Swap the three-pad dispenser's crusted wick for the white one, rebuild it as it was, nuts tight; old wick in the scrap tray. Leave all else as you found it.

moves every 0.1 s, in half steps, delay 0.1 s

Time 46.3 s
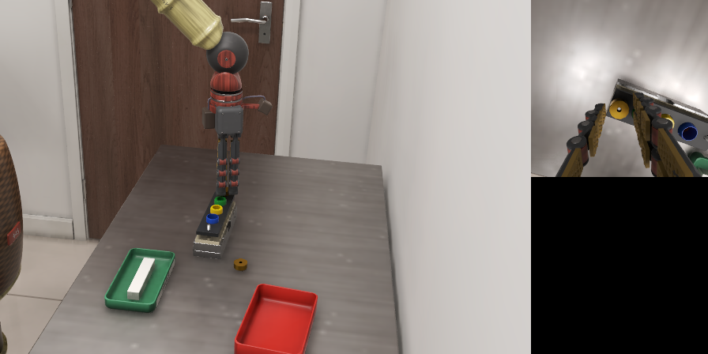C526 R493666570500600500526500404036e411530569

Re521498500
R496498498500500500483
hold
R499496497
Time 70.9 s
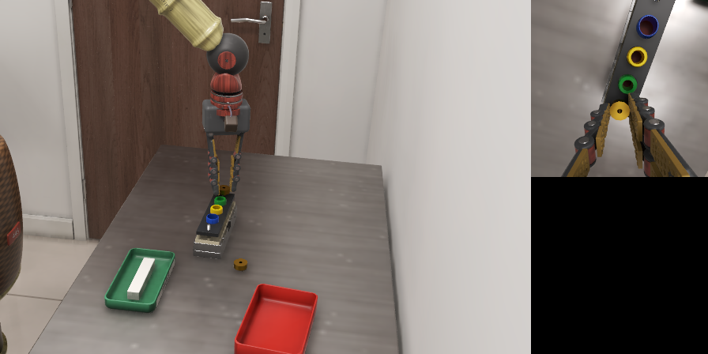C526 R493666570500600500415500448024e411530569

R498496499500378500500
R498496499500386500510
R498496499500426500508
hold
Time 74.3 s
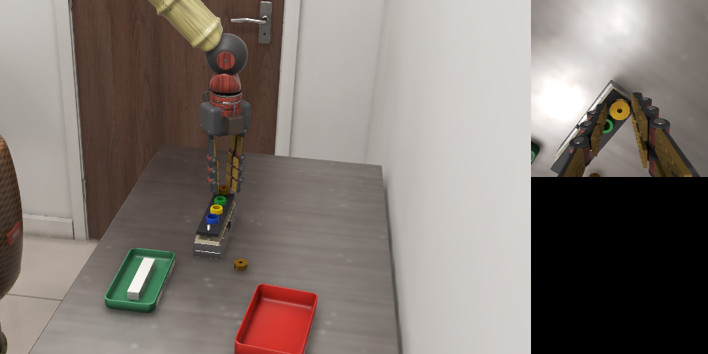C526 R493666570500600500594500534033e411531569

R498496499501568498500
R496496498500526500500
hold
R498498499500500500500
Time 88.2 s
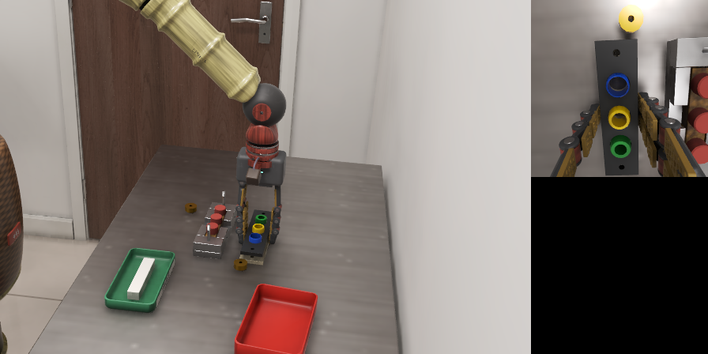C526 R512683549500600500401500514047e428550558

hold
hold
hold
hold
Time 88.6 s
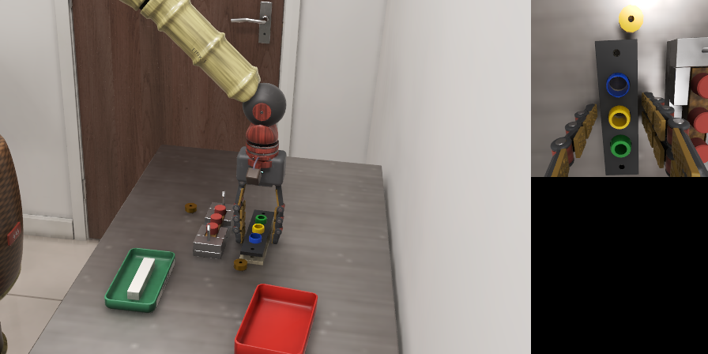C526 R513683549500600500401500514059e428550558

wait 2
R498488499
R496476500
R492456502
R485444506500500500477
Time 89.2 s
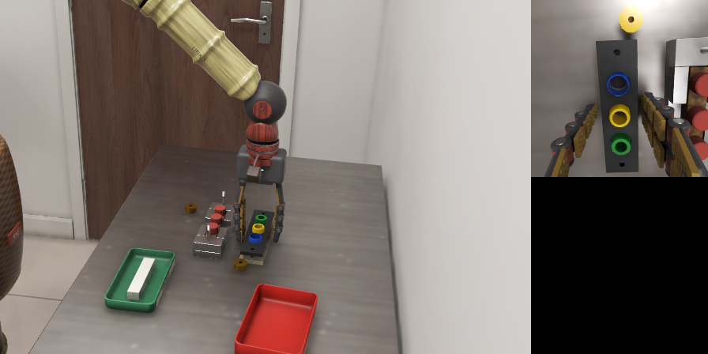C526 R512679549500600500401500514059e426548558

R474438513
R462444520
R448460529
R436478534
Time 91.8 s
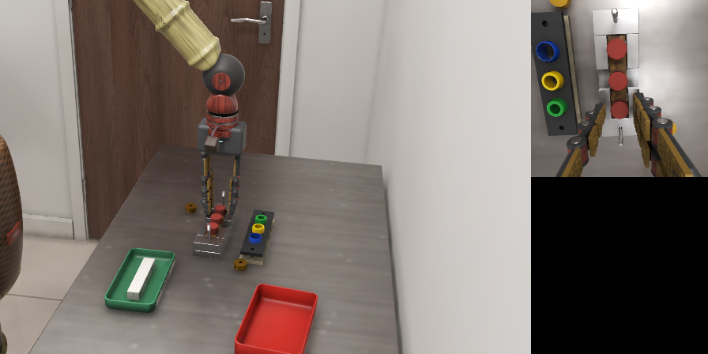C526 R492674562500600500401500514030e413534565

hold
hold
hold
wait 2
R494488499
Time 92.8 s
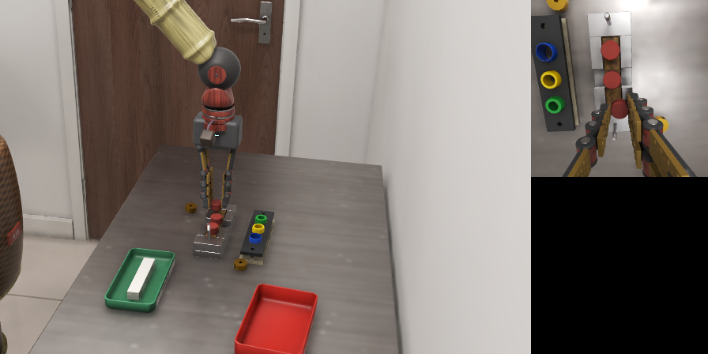C526 R486668563500600500401500514022e408529565

R438492510
R442520510
R453542507
R469554503
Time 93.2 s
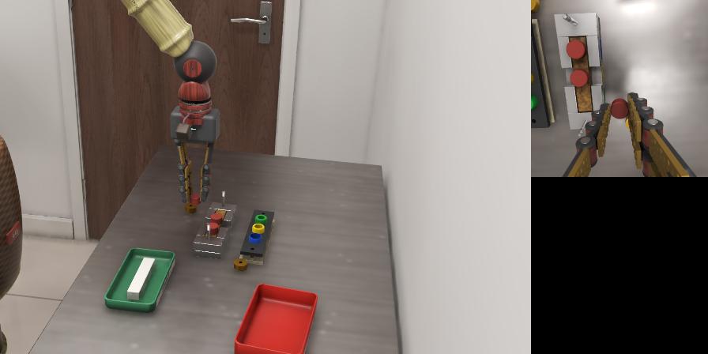C526 R476674565500600500401500514022e403527566

R484550500
R491538500
R496524500
R496510498
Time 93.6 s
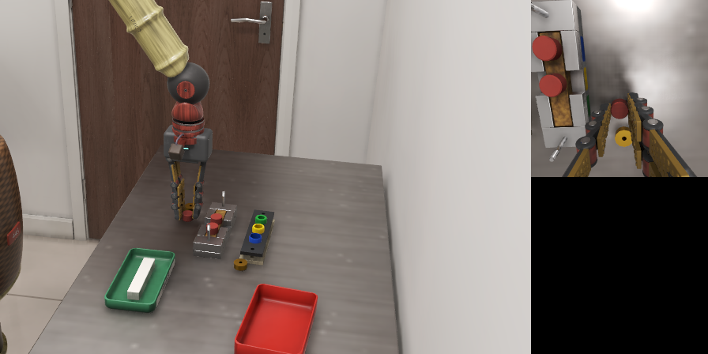C526 R474681565500600500401500514022e407531566

R496502498
hold
R498498499
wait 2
R498498499501500498514
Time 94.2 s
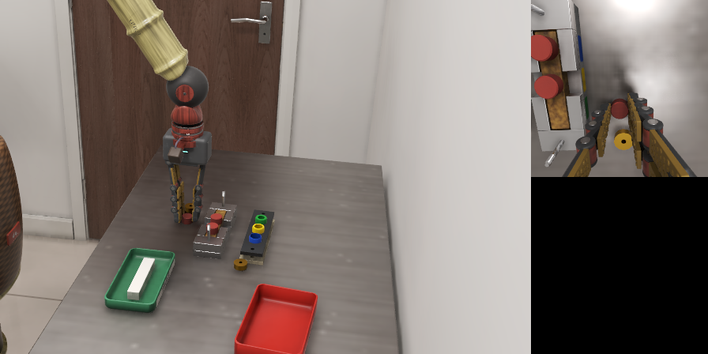C526 R474682565500600500401500514022e407531566

hold
hold
hold
hold
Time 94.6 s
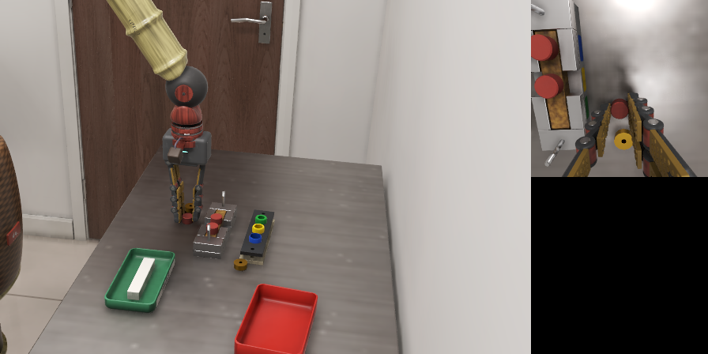C526 R474682565500600500401500514032e407531566

R499496497
hold
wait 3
R498488499
R498476499
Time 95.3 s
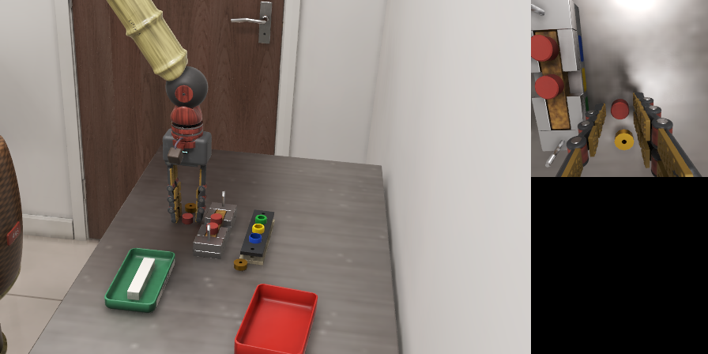C526 R474682565500600500401500514036e407531566

R499456497
R501440494
R512434486
R523440478
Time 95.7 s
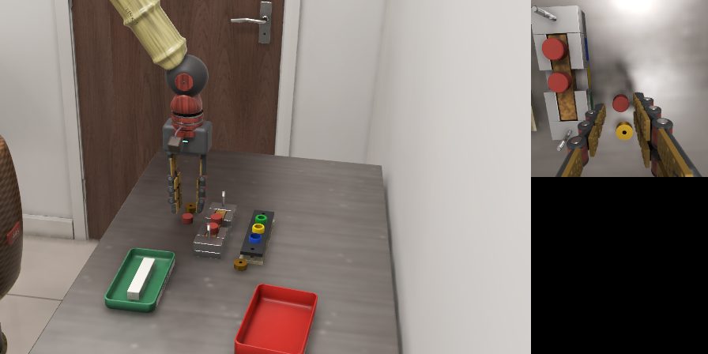C526 R475673564501600500401501514036e402525566

R538460468
R547482459
R551502457
R547510459
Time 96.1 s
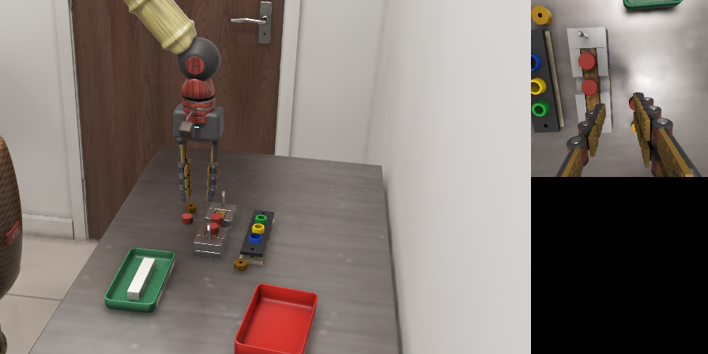C526 R484666558500600500401500514036e406527562

R534510471500502500500
R519504481
R507500492
hold
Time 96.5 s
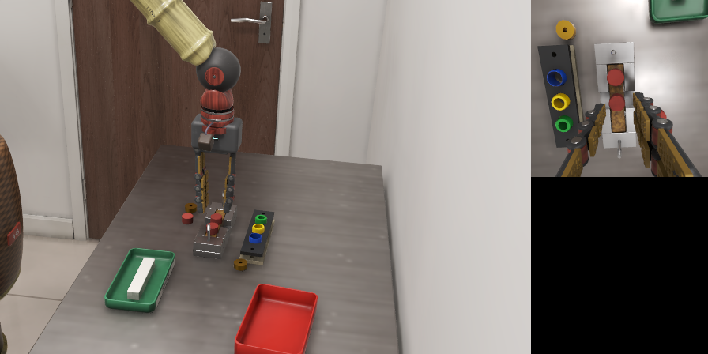C526 R490669552500600500401499515036e410531560

hold
hold
hold
hold
R497502496
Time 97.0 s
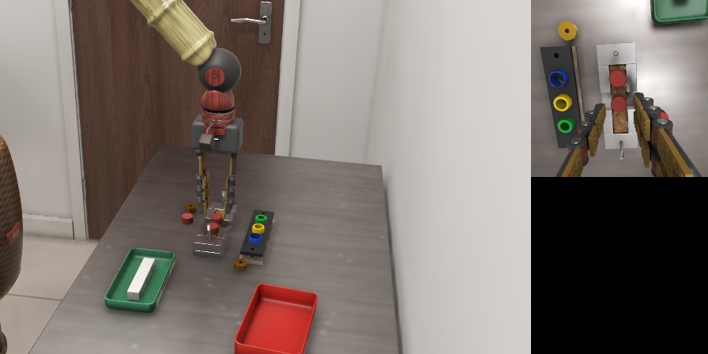C526 R491669552500600500401500515036e410531560

R498508499
R498516499
R500520500
R498518499
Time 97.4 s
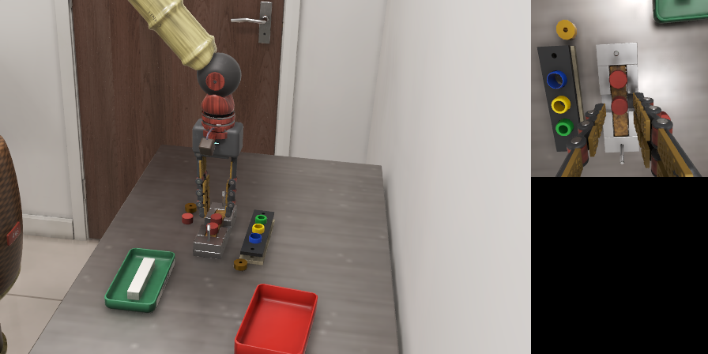C526 R491672552500600500401500515036e412533560

R498512499
hold
hold
R496496498500500500483
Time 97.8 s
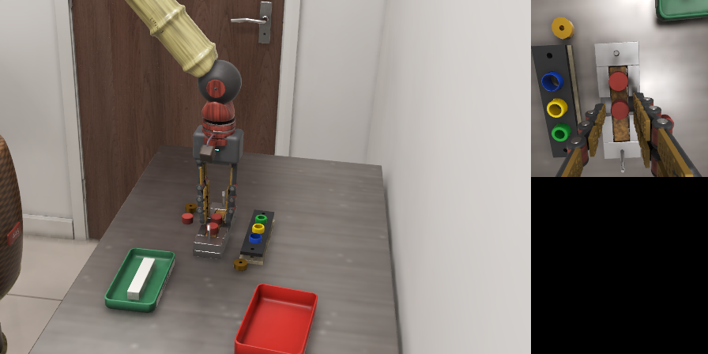C526 R491674552500600500401500515036e412534560

hold
hold
hold
hold
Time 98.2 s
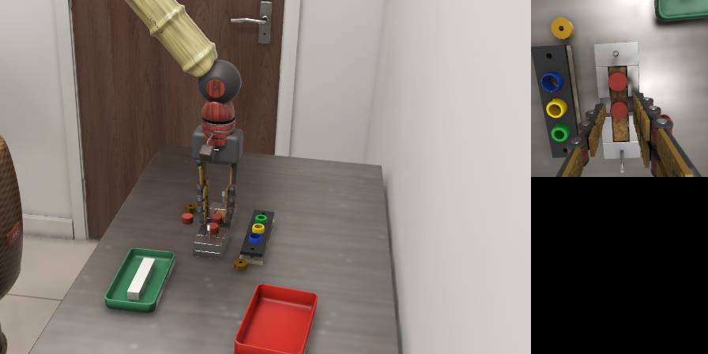C526 R491674552500600500401500515031e412534560

hold
hold
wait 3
R496488500
R488478501
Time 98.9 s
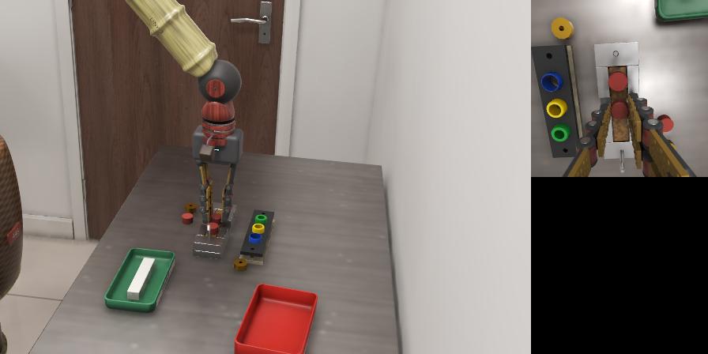C526 R490674552500600500401500515022e412533560

R476468503
R461464504
R447472505
R437492507
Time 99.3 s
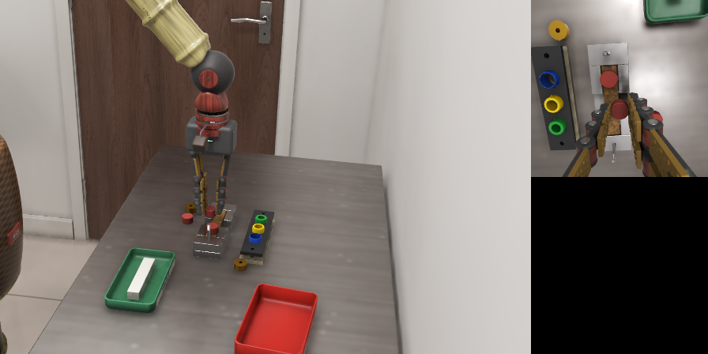C526 R483668553500600500401500515022e405527561

R442522507
R454542505
R471552503
R481550501
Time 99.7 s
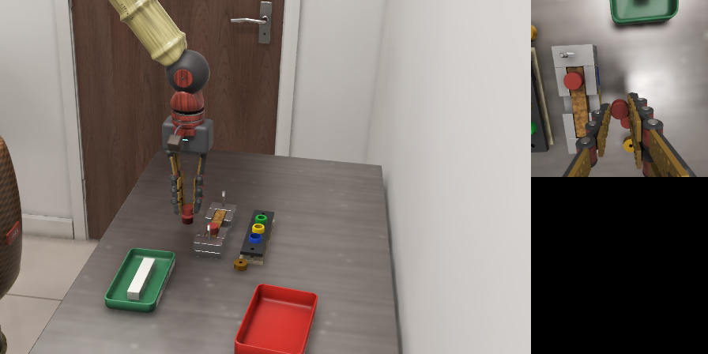C526 R474675555500600500401500515022e404528561

R491538500
R494524499
R498510499
R498504499
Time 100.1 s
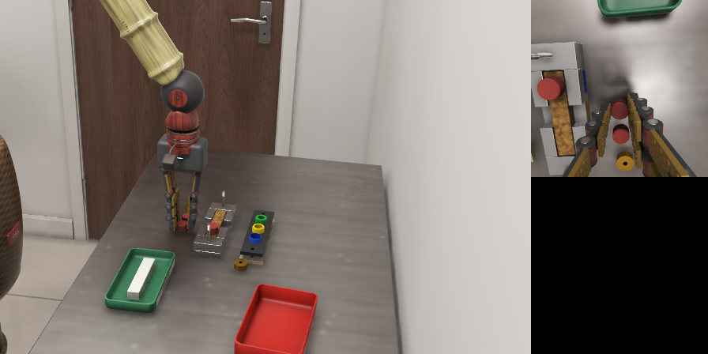C526 R473682555500600500401499515022e406531561

hold
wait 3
R498498499500500500514
hold
hold
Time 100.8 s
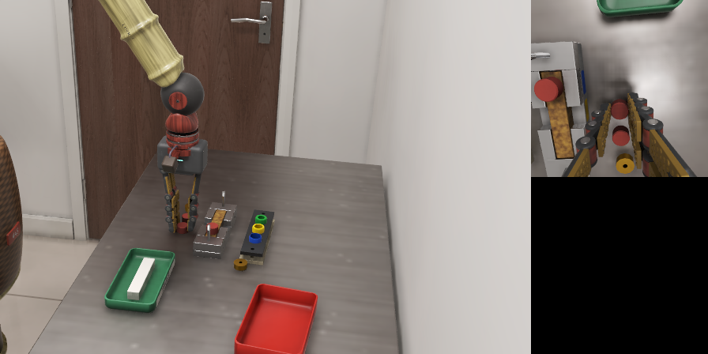C526 R473682555499600500401499515023e407531561

hold
hold
hold
hold
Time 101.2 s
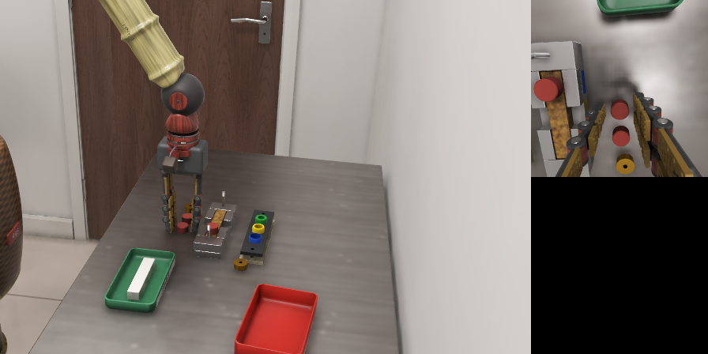C526 R473682555499600500401499515036e407531561

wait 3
R499488497
R499476497
R499456497
R501442494
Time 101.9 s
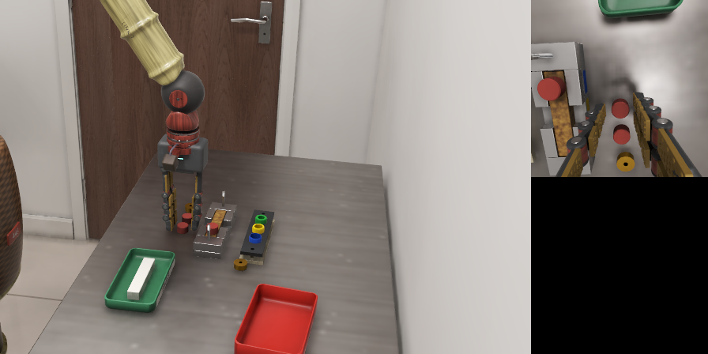C526 R473679555500600500401500515036e404529561

R511434488
R522440480
R539458471500498500500
R550482463
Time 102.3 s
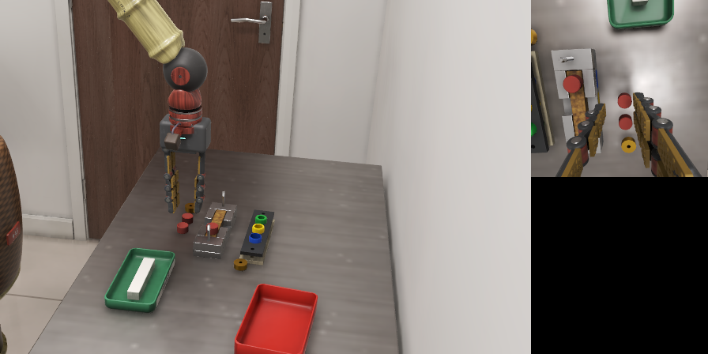C526 R478666551500600500401500515036e402525560

R553502461
R548510462
R534510471
R519504481
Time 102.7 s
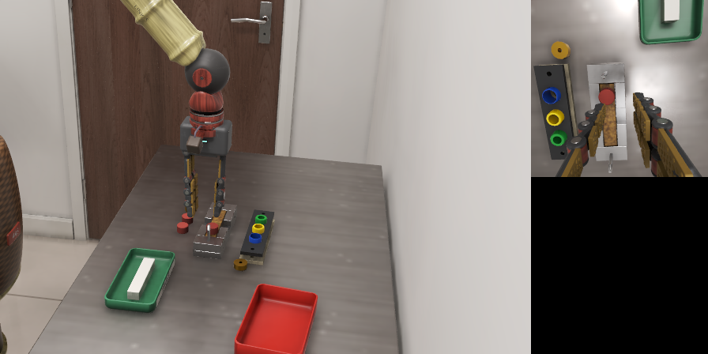C526 R488668544499600500401499514036e409530556

R505500491
hold
hold
hold
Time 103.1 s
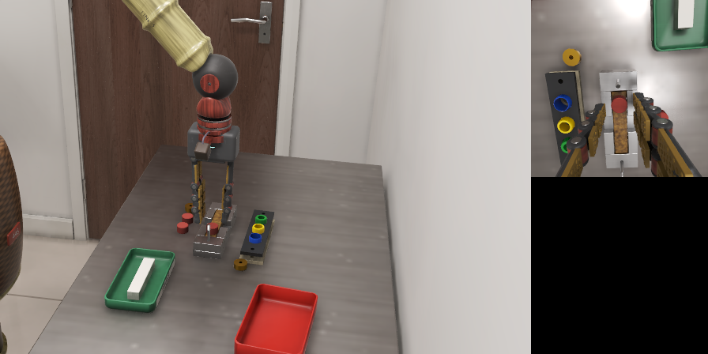C526 R489669543500600500401500514036e409531556

R500498500
hold
R498500499
R498504499
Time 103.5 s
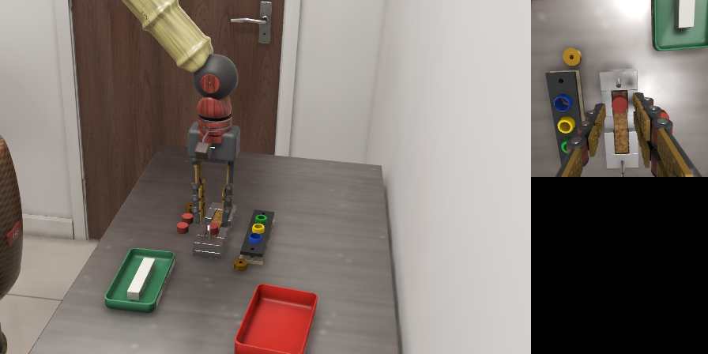C526 R489669543500600500401500514036e410531556

R497512501
R497518501
R498518499
R498514499
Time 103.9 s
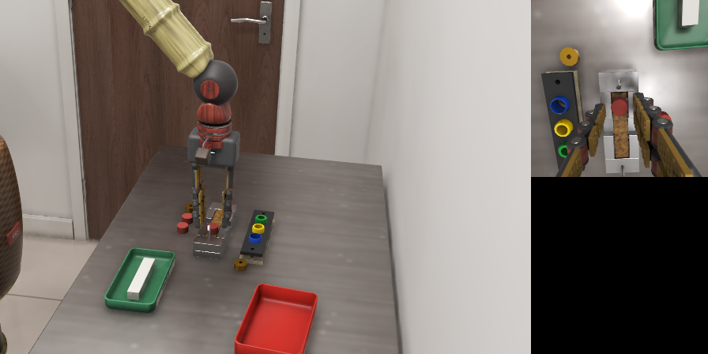C526 R489673543500600500401500514036e411533556

R498508499
hold
hold
R498496499501500498483
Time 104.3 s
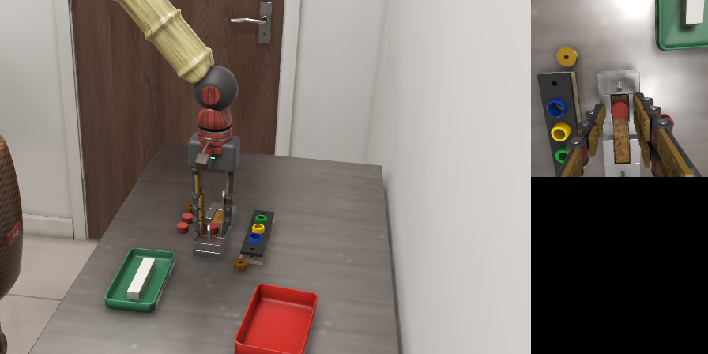C526 R490674543500600500401500514036e412534556

hold
R496498498500500500500
hold
hold
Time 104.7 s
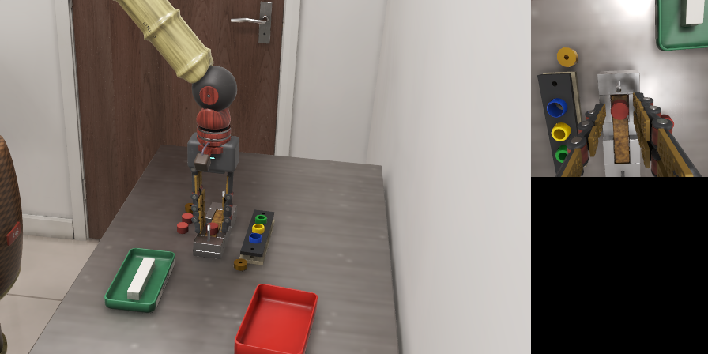C526 R489674543500600500401500514036e412534555

hold
hold
hold
hold
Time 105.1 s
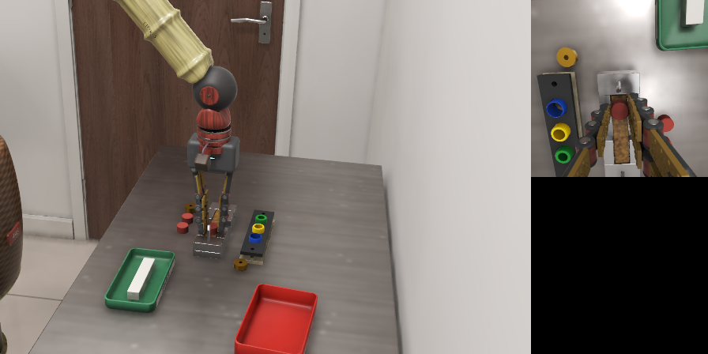C526 R489674543500600500401500514023e412534555

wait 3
R495488502
R488480501
R474470502
R460468503
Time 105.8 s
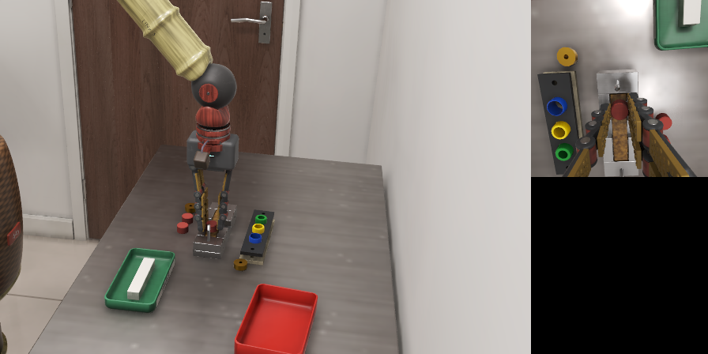C526 R488672543500600500401500514022e409531556

R445476504
R437496507
R442522507
R454542505
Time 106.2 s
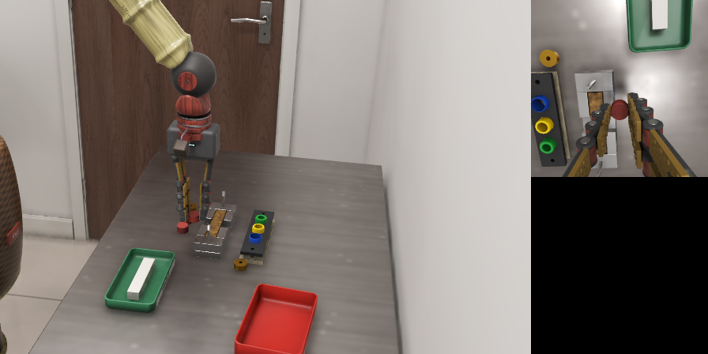C526 R475670545501600500401500514022e402526557

R471550503
R484546500
R493532501
R496522500
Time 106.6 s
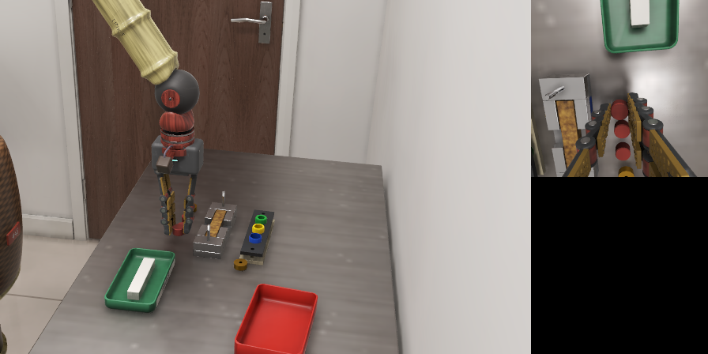C526 R472680545500600500401500514022e405530556

R496510498
R498504499
hold
hold
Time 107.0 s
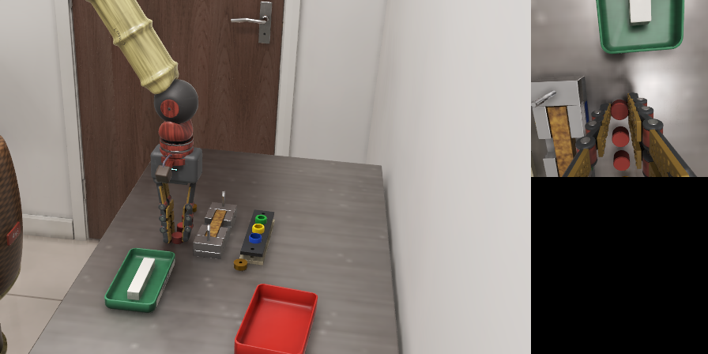C526 R471682545500600500401500514022e406531556

R498498499500500500514
hold
hold
hold
hold
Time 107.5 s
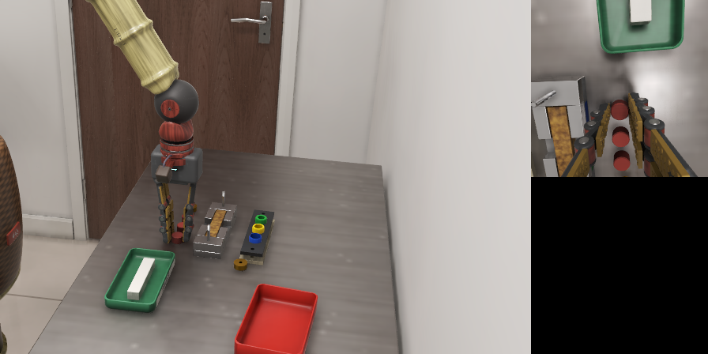C526 R471682545500600500401500514035e406531556

hold
hold
hold
R498486499
R500472500
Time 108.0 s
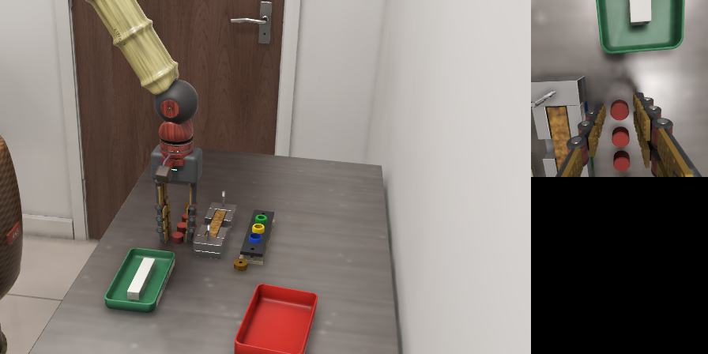C526 R471682545500600500401500514036e406531556

R502450501498500499500
R505436503493500501497
R515436506487500502500
R524446511480500503500
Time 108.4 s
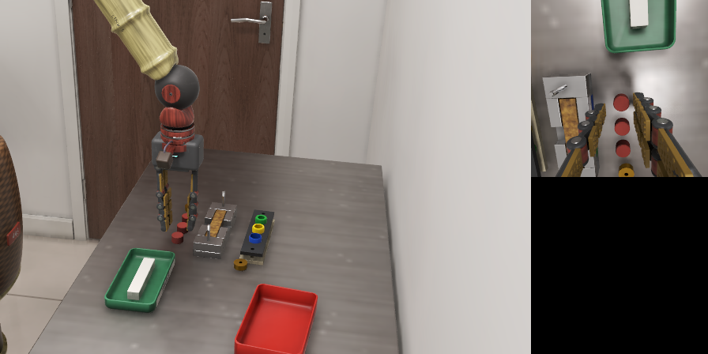C526 R473670546500600495401500514036e401525559

R534468514472500505500
R540486515468500505500
R546498516463500505500
R546504516461500504500
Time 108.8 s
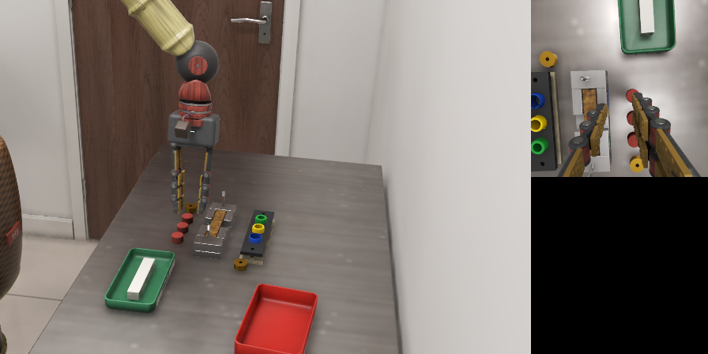C526 R480666548496597477401499514033e407528567

R542506516462500502500
R535506515470500502500
R525504509478500502500
R514502503487500500500
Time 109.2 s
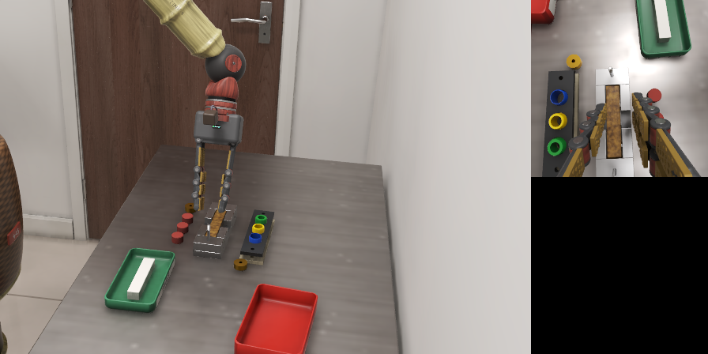C526 R489668552493589454401500514033e415537576

R504500500494500499500
hold
hold
hold
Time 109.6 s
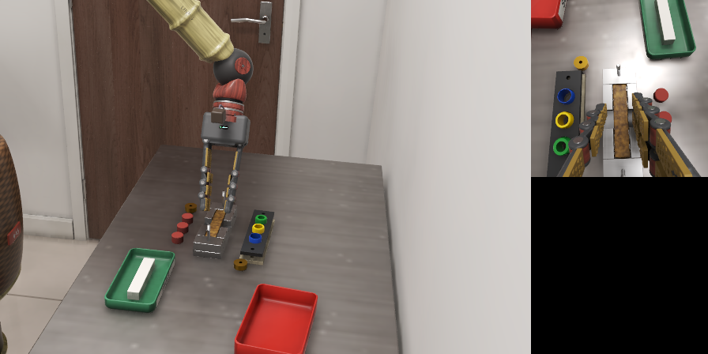C526 R491669552493587450401500514033e416538577

hold
hold
R499498497
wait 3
R496506498
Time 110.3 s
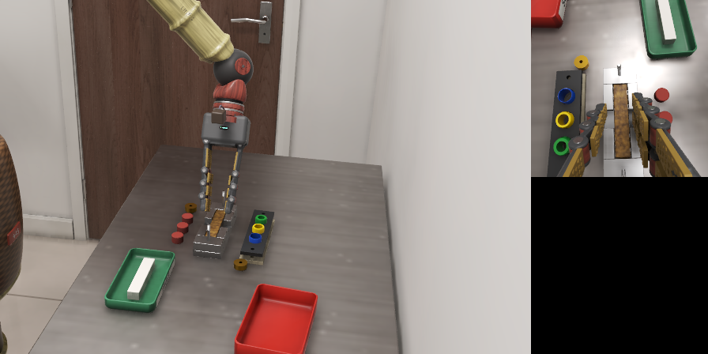C526 R491669552493587451401500514033e417539577

R496516498
R495524497
R497524496
R497520496
